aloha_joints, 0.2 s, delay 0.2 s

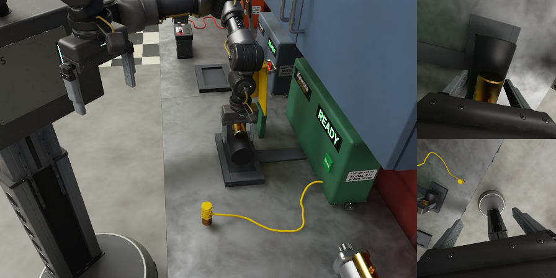R joints 156 -3 -120 104 -37 56 -153, 388 17 489, 0 0 -100, 0 -100 0, 110. L joints 97 67 -121 111 -63 -7 87, 416 462 100, 3 -3 -100, -71 -71 0, 80. Torso joints 876. Camera 888 -311 854, -47 60 -65, 79 61 0
[1.689, 1.178, -2.116, 1.943, -1.104, -0.115, 1.512, 0.73, 2.723, -0.045, -2.090, 1.812, -0.639, 0.979, -2.677, 1.00, 0.876]

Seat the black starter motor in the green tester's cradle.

[1.629, 1.157, -2.117, 1.908, -1.055, -0.140, 1.493, 0.63, 2.727, -0.036, -2.085, 1.827, -0.638, 0.972, -2.671, 1.00, 0.877]
